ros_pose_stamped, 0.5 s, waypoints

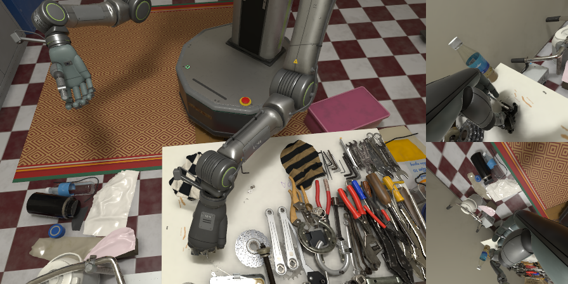R 690 -114 257, 50 87 0, 0 0 -100, 18, tips 18 38 148, 25 74 149, 5 73 149, -15 75 145, -33 77 130. L 706 383 59, -2 -2 -100, -89 -45 3, 23, tips 14 -28 148, 18 -84 149, 8 -52 88, -12 -48 79, -25 -47 71. Camera 807 519 830, -40 -34 -85, -64 77 -1
right_pose: {position: {x: 0.6904, y: -0.1141, z: 0.2567}, orientation: {x: -0.683, y: 0.182, z: -0.185, w: 0.683}}
right_gripper: {position: 0.0182}
right_thumb: {thumb_x: 0.0181, thumb_y: 0.0376, thumb_z: 0.1482}
right_index: {index_x: 0.0249, index_y: 0.0737, index_z: 0.1488}
right_middle: {middle_x: 0.0048, middle_y: 0.0734, middle_z: 0.1493}
right_ring: {ring_x: -0.0148, ring_y: 0.0746, ring_z: 0.1448}
right_little: {little_x: -0.0329, little_y: 0.0767, little_z: 0.1299}
left_pose: {position: {x: 0.7060, y: 0.3834, z: 0.0587}, orientation: {x: 0.853, y: -0.522, z: -0.005, w: 0.016}}
left_gripper: {position: 0.0225}
left_thumb: {thumb_x: 0.0143, thumb_y: -0.0278, thumb_z: 0.1476}
left_index: {index_x: 0.0181, index_y: -0.0844, index_z: 0.1491}
left_middle: {middle_x: 0.0075, middle_y: -0.0518, middle_z: 0.0885}
left_ring: {ring_x: -0.0118, ring_y: -0.0476, ring_z: 0.0789}
left_little: {little_x: -0.0252, little_y: -0.0466, little_z: 0.0711}

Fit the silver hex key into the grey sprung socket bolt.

right_pose: {position: {x: 0.6918, y: -0.1135, z: 0.2555}, orientation: {x: -0.684, y: 0.183, z: -0.184, w: 0.682}}
right_ring: {ring_x: -0.0148, ring_y: 0.0745, ring_z: 0.1449}
right_little: {little_x: -0.0327, little_y: 0.0773, little_z: 0.1299}
left_pose: {position: {x: 0.6946, y: 0.3881, z: 0.0257}, orientation: {x: 0.911, y: -0.413, z: 0.000, w: 0.004}}
left_gripper: {position: 0.0237}
left_thumb: {thumb_x: 0.0253, thumb_y: -0.0266, thumb_z: 0.1497}
left_index: {index_x: 0.0184, index_y: -0.0842, index_z: 0.1490}
left_middle: {middle_x: 0.0074, middle_y: -0.0519, middle_z: 0.0888}
left_ring: {ring_x: -0.0119, ring_y: -0.0474, ring_z: 0.0787}
left_little: {little_x: -0.0252, little_y: -0.0470, little_z: 0.0708}
